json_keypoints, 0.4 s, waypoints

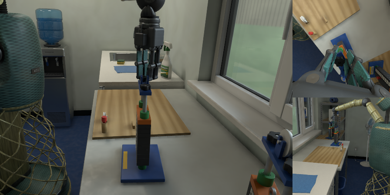R 893 -285 315, 0 0 -100, 92 -40 0, 28. Base. Camera 1065 -971 494, -23 91 -35, 97 26 4
{"arm": {"points": [892.9, -284.9, 434.7, 870.9, -275.2, 314.8, 914.6, -294.2, 314.7]}, "base": [0.0, 0.0, 0.000]}

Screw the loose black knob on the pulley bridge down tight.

{"arm": {"points": [894.9, -284.3, 435.4, 877.1, -273.9, 315.3, 913.4, -296.2, 315.5]}}
